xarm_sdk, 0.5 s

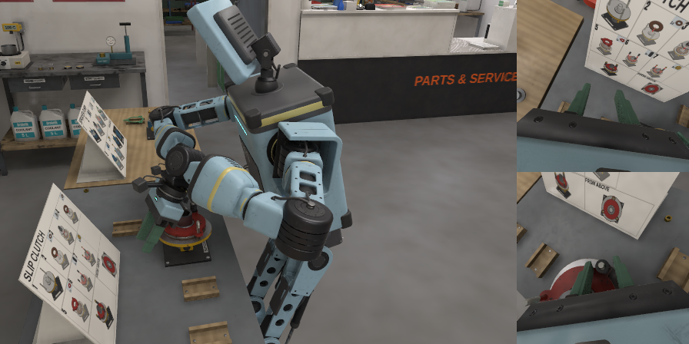R 389 58 120, 45 44 -78, 71 -71 0, 36. L 427 360 254, 51 11 -86, 20 -98 0, 45. Base. Camera 391 1246 855, -22 -87 -44, -97 24 2
right.set_servo_cartesian([389.4, 58.4, 119.5, 179.7, -39.2, 45.2])
right.set_gripper_position(281)
left.set_servo_cartesian([427.4, 360.1, 253.9, 180.0, -31.1, 11.8])
left.set_gripper_position(346)
base.move(0.0, 0.0, 0.0)

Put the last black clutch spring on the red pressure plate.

right.set_servo_cartesian([407.5, 6.5, 190.3, 180.8, -37.1, 37.5])
right.set_gripper_position(327)
left.set_servo_cartesian([427.4, 360.1, 254.0, 180.0, -31.1, 11.8])
